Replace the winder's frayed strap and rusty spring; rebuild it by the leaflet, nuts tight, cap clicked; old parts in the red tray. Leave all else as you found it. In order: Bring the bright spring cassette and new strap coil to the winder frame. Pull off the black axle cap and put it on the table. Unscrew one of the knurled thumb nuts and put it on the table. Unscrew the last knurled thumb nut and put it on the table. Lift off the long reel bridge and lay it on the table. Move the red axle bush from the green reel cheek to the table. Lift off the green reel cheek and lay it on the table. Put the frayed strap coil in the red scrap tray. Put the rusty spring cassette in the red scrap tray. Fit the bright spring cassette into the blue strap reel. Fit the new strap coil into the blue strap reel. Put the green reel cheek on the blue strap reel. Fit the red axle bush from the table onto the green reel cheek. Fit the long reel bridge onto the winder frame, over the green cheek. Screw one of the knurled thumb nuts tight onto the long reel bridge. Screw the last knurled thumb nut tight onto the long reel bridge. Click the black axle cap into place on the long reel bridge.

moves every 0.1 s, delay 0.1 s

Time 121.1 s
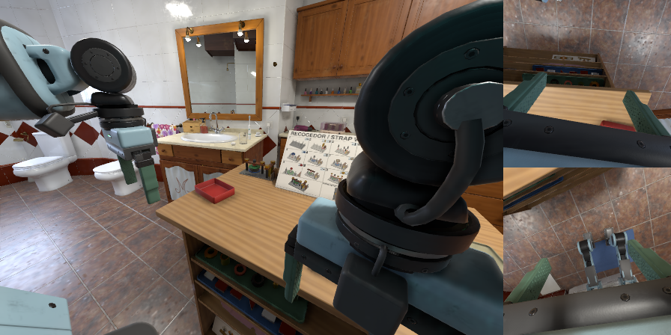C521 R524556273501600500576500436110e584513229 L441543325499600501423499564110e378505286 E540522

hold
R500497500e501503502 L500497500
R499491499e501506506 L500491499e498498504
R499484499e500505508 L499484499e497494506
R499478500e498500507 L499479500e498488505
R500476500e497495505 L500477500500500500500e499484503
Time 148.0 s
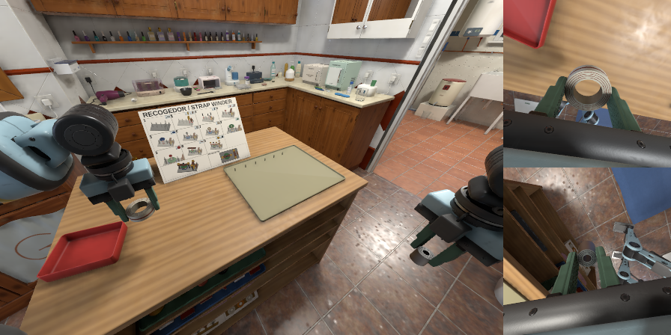C537 R589589291500600500524500403026e637544233 L431584314500600500586500552056e368549274 E509537

B470540474
B470540474
B470540474
B469541474
B469541474
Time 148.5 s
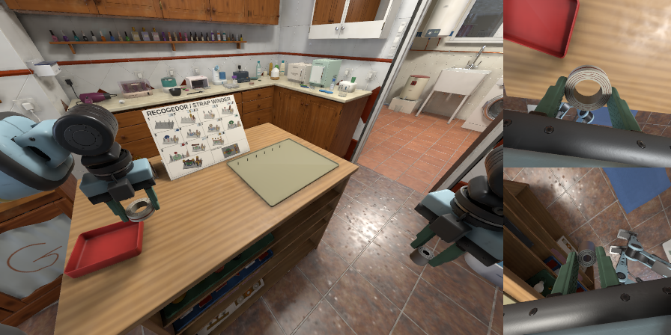C537 R589589291500600500524500403026e639544235 L430584314500600500586500552056e370549274 E509537

B469541474
B470541474
B470540474
B470540474
B470540474
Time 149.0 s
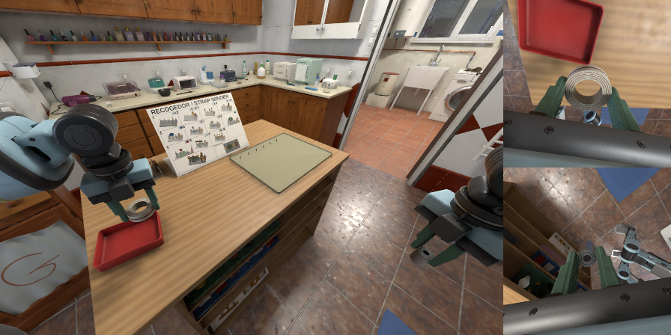C537 R589589291500600500524500403026e639544235 L431584314500600500586500552056e370549274 E509537

B471539474
B471538475
B471538475
B472538476
B473537476
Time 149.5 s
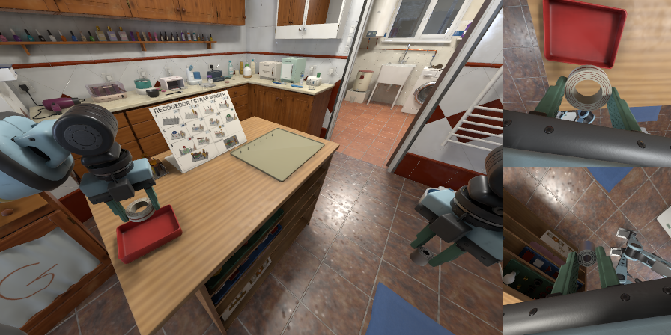C537 R589589291500600500524500403026e639544235 L430584314500600500586500552056e370549274 E509537

B473535477
B474534478
B475534478
B475533479
B476531480
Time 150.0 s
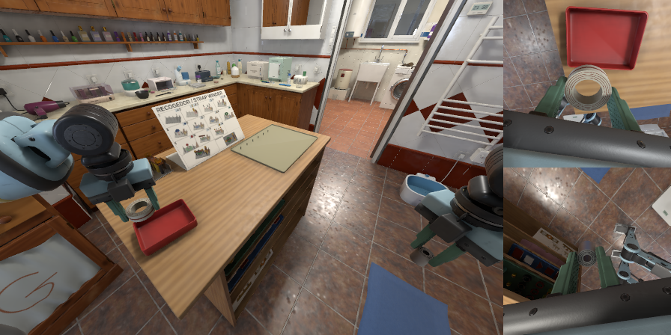C537 R589589291500600500524500403026e639544235 L430584314500600500586500552056e369549274 E509537

B477530480
B478529481
B479527482
B480526483
B481525484
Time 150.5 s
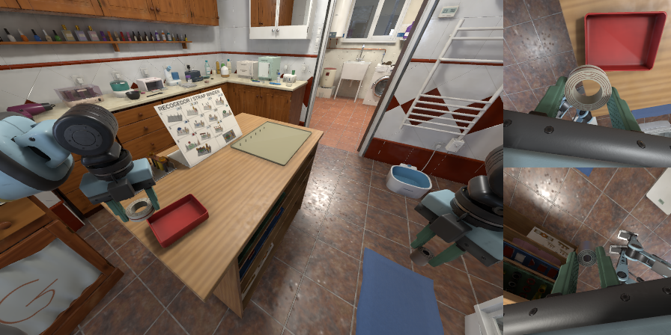C537 R589589291500600500524500403026e637544233 L431584314500600500586500552056e368549274 E509537

B483523485
B484521486
B485520487
B486518488
B487516489
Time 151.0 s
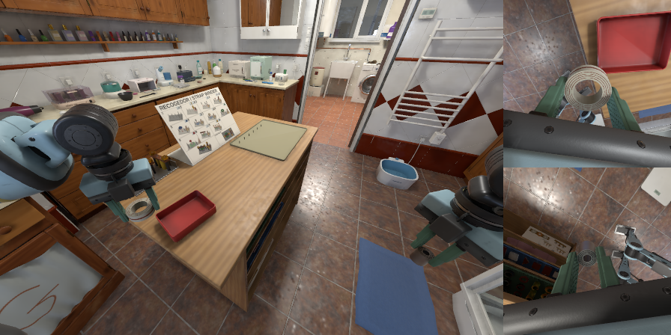C537 R589589291500600500524500403026e638544234 L431584314500600500586500552056e369549274 E509537

B488515491
B490513492
B492511493
B493509494
B494507495
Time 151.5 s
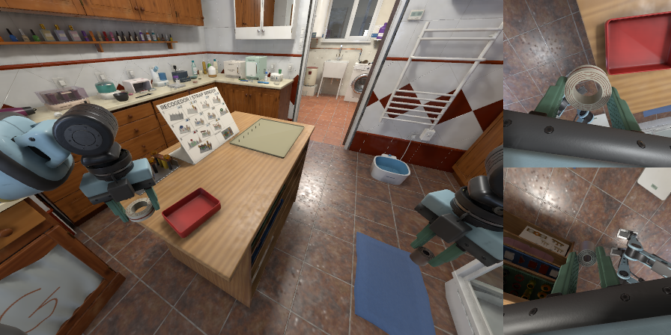C537 R589589291500600500524500403026e638544233 L431584314500600500586500552056e369549274 E509537

B495506496
B497504497
hold
hold
hold
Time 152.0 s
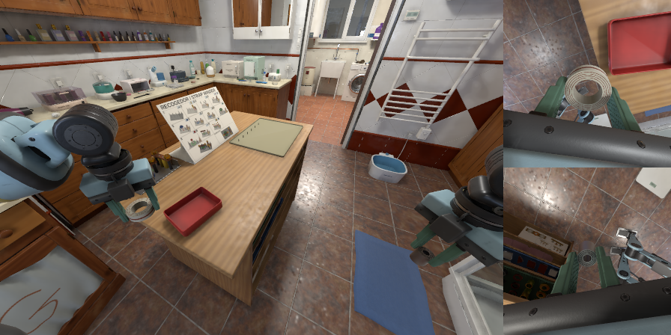C537 R589589291500600500524500403026e638544232 L431584314500600500586500552056e368549274 E509537

hold
hold
hold
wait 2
B500501500
B501503500
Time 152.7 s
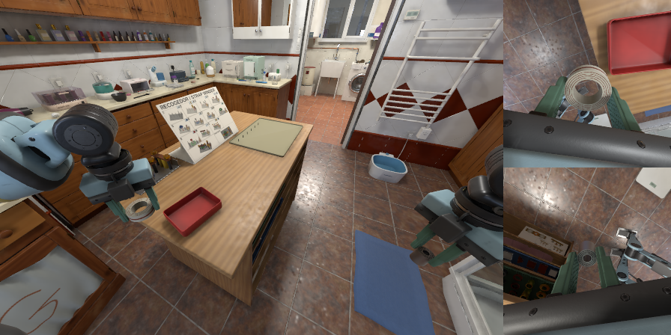C537 R589589291500600500524500403026e637544233 L431584314500600500586500552056e368549274 E509537

B502506501
B503509501
B503512501
B504514501
B505516501
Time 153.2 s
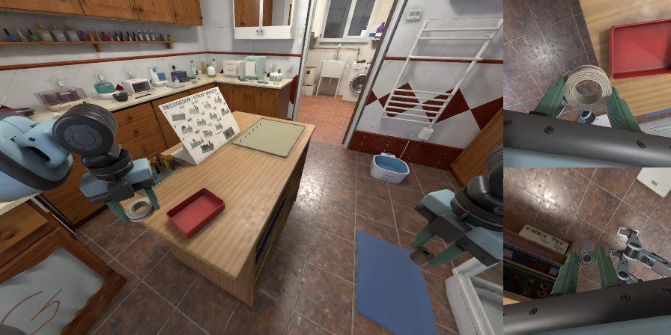C537 R589589291500600500524500403026e637544232 L430584314500600500586500552056e368549274 E509537

B505518501
B506520502
B506522502
B507524502
B508526502
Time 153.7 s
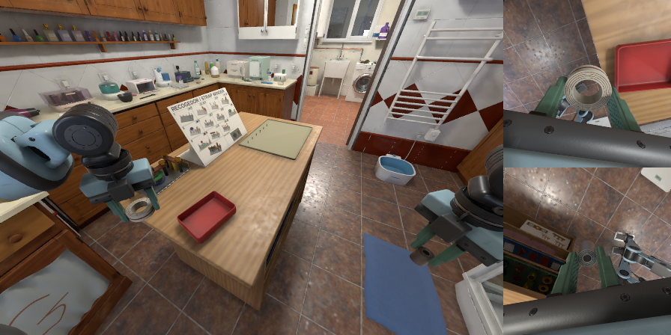C537 R589589291500600500524500403026e636544233 L430584314500600500586500552056e367549275 E509537

B508528502
B508530502
B509532503
B510533503
B510534503
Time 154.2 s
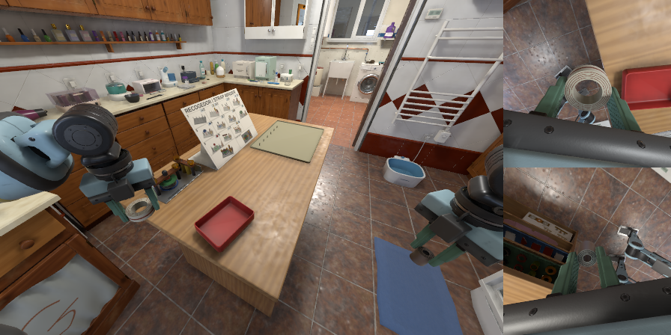C537 R589589291500600500524500403026e637544233 L430584314500600500586500552056e368549274 E509537

B510535503
B510536503
B511537503
B511538503
B511539503
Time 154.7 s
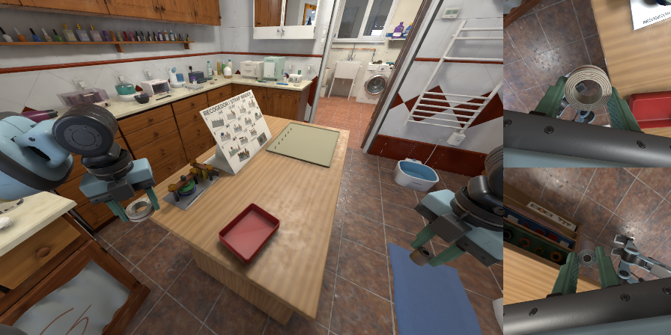C537 R589589291500600500524500403026e635544234 L431584314500600500586500552056e366549275 E509537

B511539503
B511539503
B511539503
B511540503
B511539503
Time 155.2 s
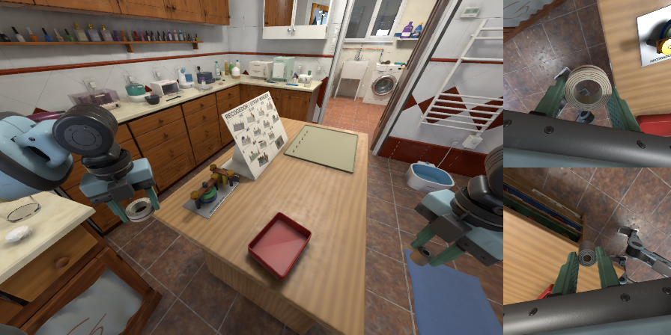C537 R589589291500600500524500403026e637544233 L431584314500600500586500552056e368549274 E509537

B511539503
B511538503
B511537503
B511536503
B510535503
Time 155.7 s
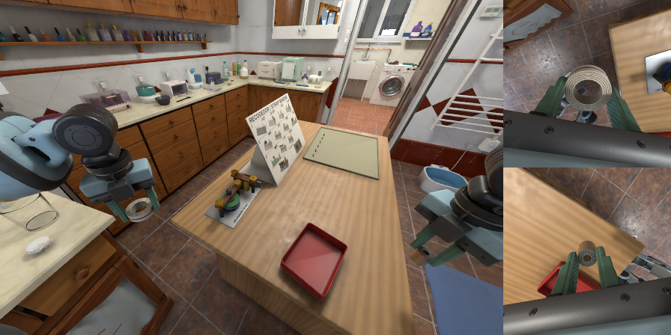C537 R589589291500600500524500403026e637544233 L431584314500600500586500552056e368549274 E509537

B510534503
B509533503
B509532503
B509530503
B508528502
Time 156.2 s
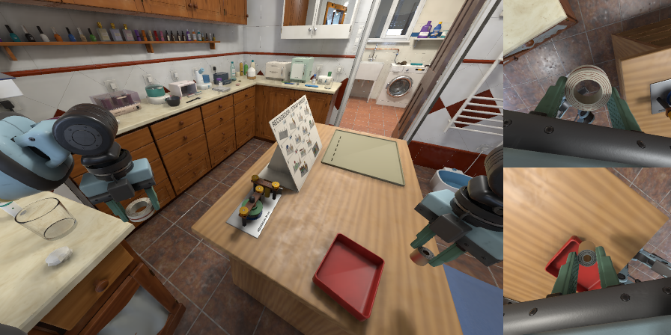C537 R589589291500600500524500403026e637544233 L431584314500600500586500552056e368549274 E509537

B508526502
B507525502
B506523502
B506520501
B505518501
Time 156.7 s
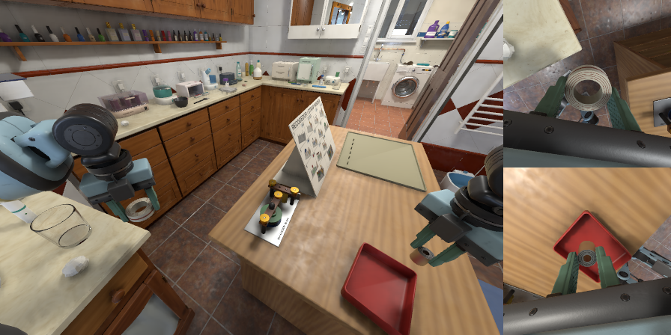C537 R589589291500600500524500403026e637544233 L431584314500600500586500552056e368549275 E509537

B505516502
B504514502
B503511501
B502508500
B502506500
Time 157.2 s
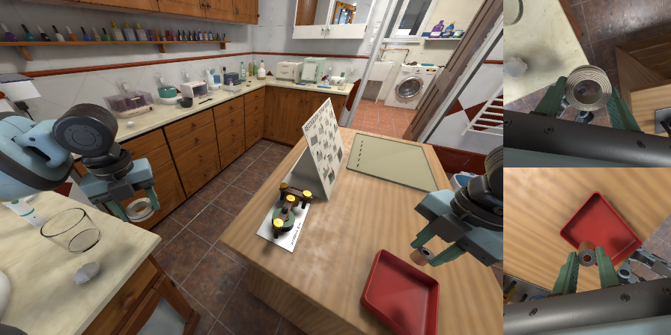C537 R589589291500600500524500403026e638544232 L431584314501600500586500552056e369549274 E509537

B501504500
hold
hold
hold
hold
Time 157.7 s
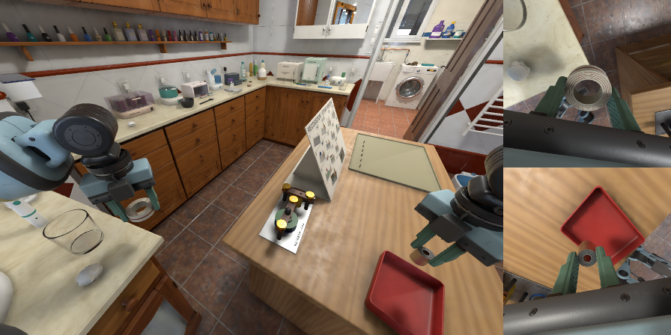C537 R589589291500600500524500403026e637544233 L431584314500600500586500552056e368549274 E509537

hold
R501505510
R502510521
R503516533
R505519542
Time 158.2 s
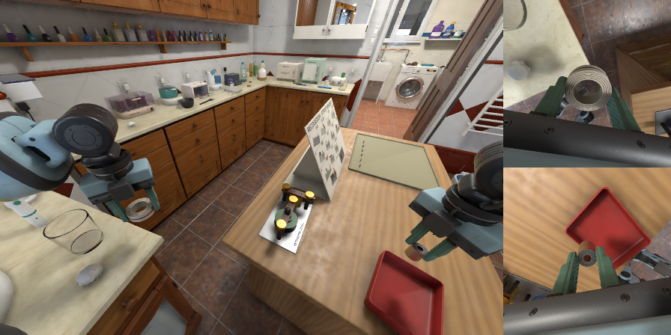C537 R589592297500600500524500403026e635545239 L431584314500600500586500552056e368549274 E509537

R505522544
R505522545
R505522546e481505530
R505521546
R505520545501500499500
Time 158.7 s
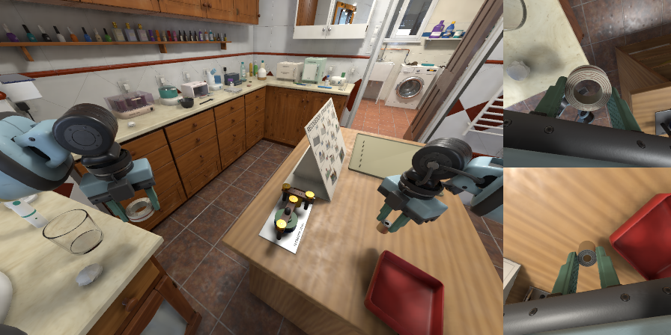C537 R592602319499600499524499403026e627548252 L431584314500600500586500552056e368549274 E509537

R505521541
R504521530
R503520518
R502516509
R501511503
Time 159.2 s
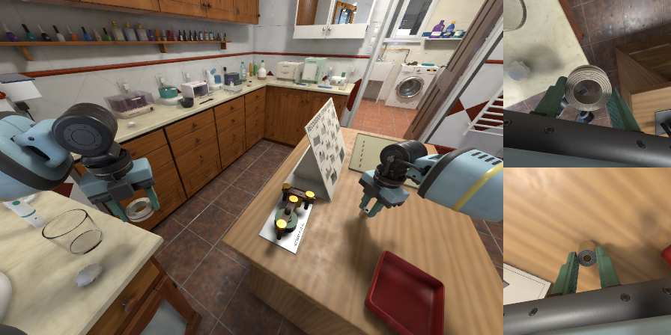C537 R594614338500600499524499403026e616553265 L431584314500600500586500552056e368548274 E509537

R500506500
hold
hold
R500502500500500500513
R500500500
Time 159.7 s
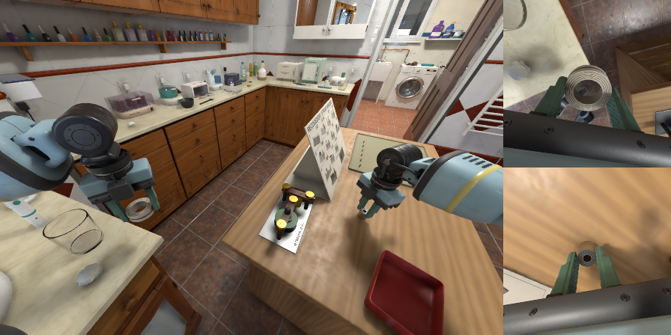C537 R595616339500600500524500403027e615555266 L431584314500600500586500552056e368549274 E509537

hold
R500496500
R498489499
R493482499500500500496
R482481498
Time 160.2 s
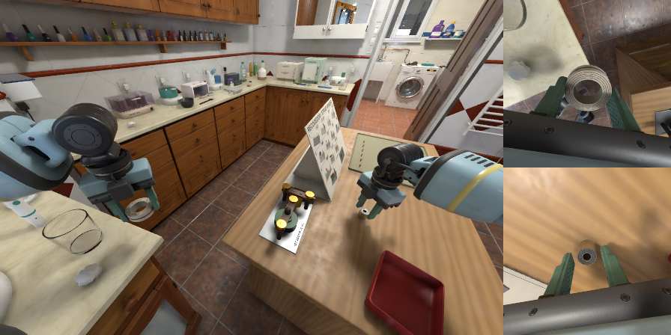C537 R594614338500600500524500403039e615554265 L430584314500600500586500552056e368549274 E509537

R469483496
R458484495
R452485494
R450485494
R450486494e482491514
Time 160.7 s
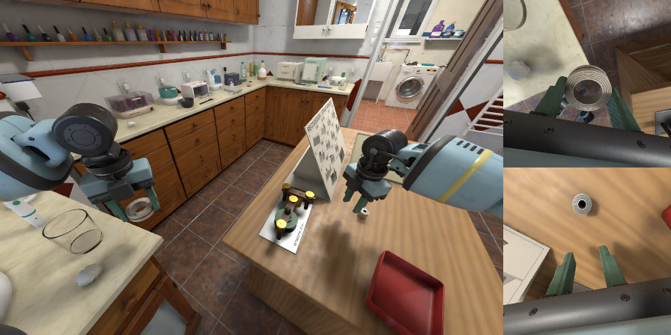C537 R576605336501600500524500403035e612550269 L431584314500600500586500552056e368548274 E509537

R449486493
R450486493
R450487494
R449487494
R449487494
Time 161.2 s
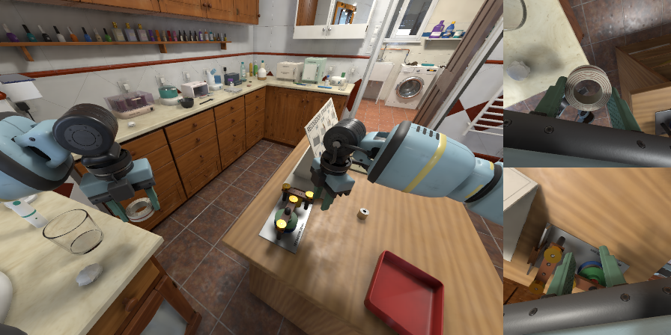C537 R548597333501600500524500403035e600546277 L431584314500600500586500552056e368549274 E509537

R452488494
R462491495
R473493496
R487496498
hold
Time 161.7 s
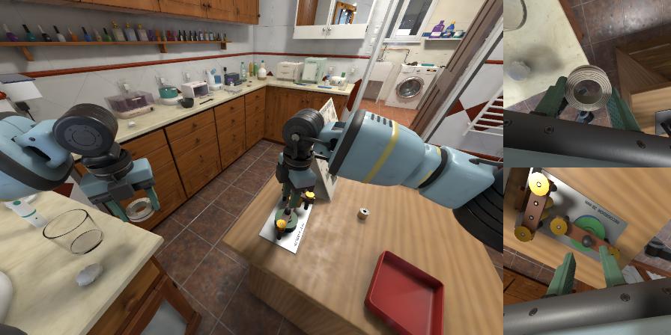C537 R525591330501600500524500403035e585543284 L431584314500600500586500552056e368549274 E509537

R500500500
hold
R500502500
R503508501
R506515501
R506523501
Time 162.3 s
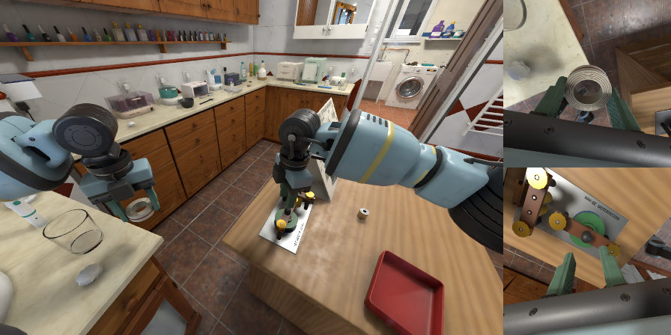C537 R525592330500600500524500403035e585544284 L431584314500600500586500552056e368549274 E509537

R506527501
R504522501
R501515500
R500507500
hold
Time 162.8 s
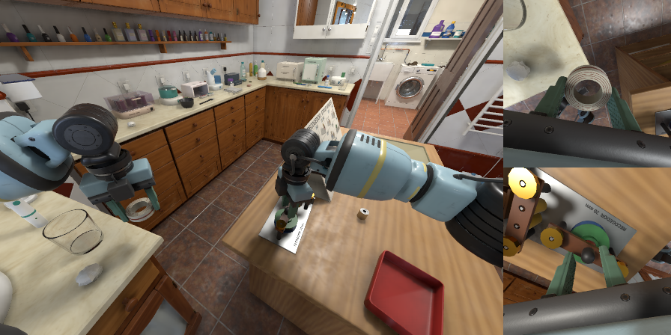C537 R527604331500600500524500403035e587550283 L430584314500600500586500552056e368549274 E509537

R500500500
R500500500500500500477
hold
hold
hold
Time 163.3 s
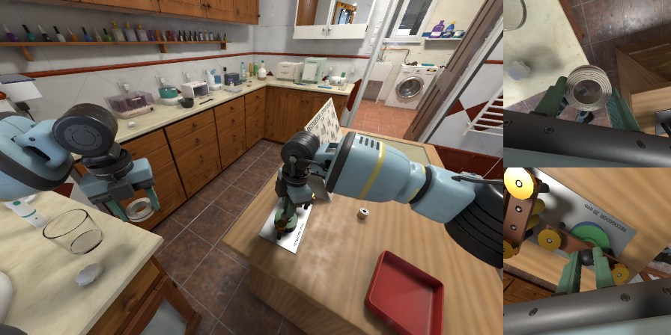C537 R527604331500600500524500403018e587550283 L431584314500600500586500552056e368549274 E509537

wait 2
R499498501500500500490
R499497501
R499495501
R499493501
hold
R500499500
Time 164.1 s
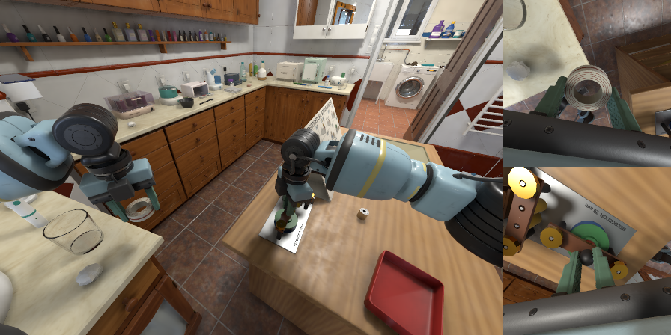C537 R527603331501600500524500403018e586549283 L431584314500600500586500552056e368549274 E509537

R500500500
hold
R500498500
R501490500
R503483499500501500500
R510484498500505500500
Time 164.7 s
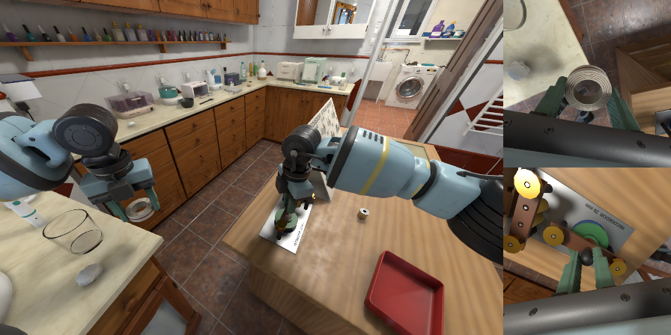C537 R528600331500600500524500403018e587548283 L431584314500600500586500552056e368549274 E509537

R519492498500509500500
R531503497500515500500e524498490
R540512496499520500500
R546517495499522500500
R547518494500522500500
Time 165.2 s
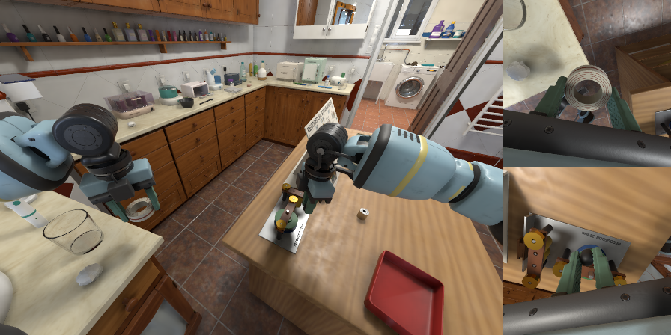C537 R543600329500600500497500400018e597547278 L431584314500600500586500552056e368549274 E509537

R547517494500523500500
R547517494500523500500
R547518495500523500500
R548518495500522499500
R546517495500522499500
